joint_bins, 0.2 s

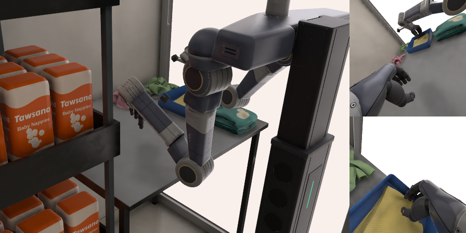R joints -1 43 11 59 -43 -89 70, 590 -359 851, 0 0 -100, 15 -99 0, 23, tips 15 28 124, 21 65 125, 4 68 125, -13 66 121, -27 68 109. L joints -2 7 15 118 41 -96 -48, 416 138 923, 14 -16 -98, -63 74 -21, 31, tips 15 -24 124, 21 -70 125, 4 -70 125, -13 -70 122, -28 -72 110. Torso joints 594. Base. Camera -534 972 1560, 62 -65 -44, -70 -71 6

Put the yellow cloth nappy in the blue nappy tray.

128 128 128 128 128 128 128 64 128 128 128 128 128 128 128 128 128 128 128 128 128 128 128 128 128 128 128 128 128 128 82 128 128 128 128 128 128 128 128 128 128 128 128 128 128 128 128 128 128 128
